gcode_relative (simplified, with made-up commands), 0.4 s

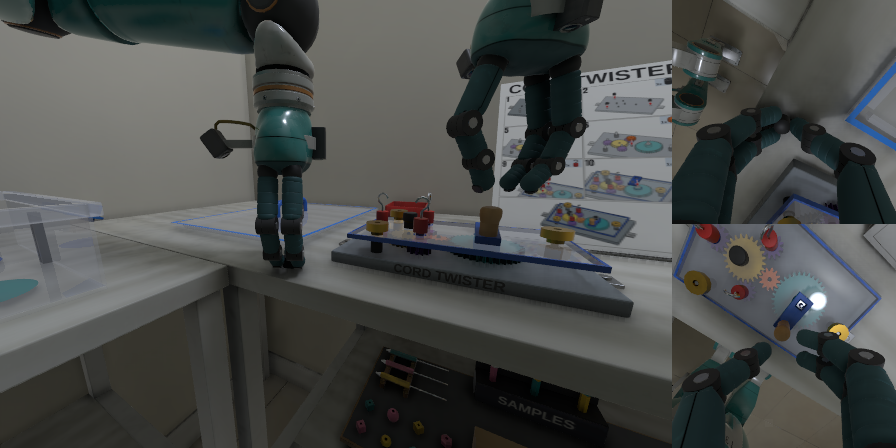R 443 14 103, 2 3 -100, 64 -77 -1, 23, tips 0 -21 146, 12 20 147, -12 19 146. L 374 213 17, -1 0 -100, 89 46 -1, 7, tips 0 14 146, 12 -10 146, -12 -11 147. Base. Head 28 12. Camera 169 44 104, 86 46 -21, 47 -88 0

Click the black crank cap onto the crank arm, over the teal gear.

T1 G91 G1 X-31.3 Y-65.8 Z51.1 A-0.7 B0.1 C9.7 S23.3
T2 G91 G1 X6.9 Y-11.3 Z32.7 A-0.1 B-0.1 C-7.8 S0.0
T2 M100 (thumb) 0.0 -3.4 -1.3
T2 M100 (index) 0.0 2.5 -0.1
T2 M100 (middle) 0.0 2.6 -0.9
